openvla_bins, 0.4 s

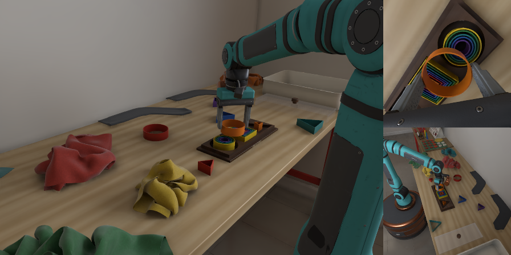R 136 -11 1018, -2 92 40, -98 5 -18, 78. Camera 462, 3 -92 -39

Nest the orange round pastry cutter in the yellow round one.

113 138 112 128 128 128 179
